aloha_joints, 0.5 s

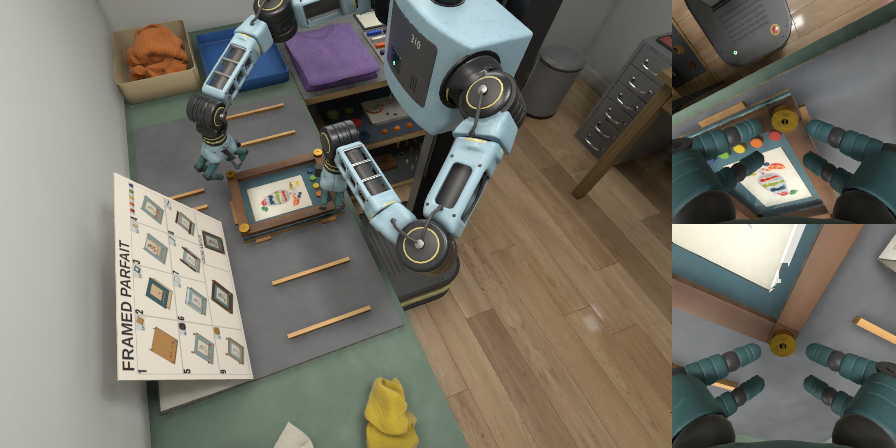R joints 80 16 -98 61 -99 78 -158, 572 -108 844, 4 -9 -100, 90 43 0, 39, tips 19 -28 112, 19 27 111, -19 27 111, -19 -27 112. L joints 51 41 -80 128 -128 92 148, 327 85 845, 8 -4 -100, 43 90 0, 39, tips 19 28 112, 19 -28 112, -19 -27 112, -19 27 112. Torso joints 705. Base. Camera 510 643 1636, -18 -51 -84, -94 34 -1
[0.885, 0.710, -1.390, 2.242, -2.226, 1.610, 2.583, 0.35, 0.019, 0.028, 0.112, 0.019, -0.028, 0.112, -0.019, -0.027, 0.112, -0.019, 0.027, 0.112, 1.390, 0.273, -1.708, 1.061, -1.729, 1.356, -2.762, 0.35, 0.019, -0.028, 0.112, 0.019, 0.027, 0.111, -0.019, 0.027, 0.111, -0.019, -0.027, 0.112, 0.705, 0.000, 0.000, 0.000]

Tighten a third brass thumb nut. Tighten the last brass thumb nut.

[0.879, 0.704, -1.405, 2.229, -2.246, 1.601, 2.573, 0.24, 0.019, 0.019, 0.109, 0.019, -0.019, 0.109, -0.019, -0.017, 0.109, -0.019, 0.018, 0.109, 1.381, 0.268, -1.712, 1.051, -1.731, 1.349, -2.766, 0.23, 0.019, -0.019, 0.109, 0.019, 0.017, 0.108, -0.019, 0.017, 0.108, -0.019, -0.017, 0.109, 0.705, 0.000, 0.000, 0.000]
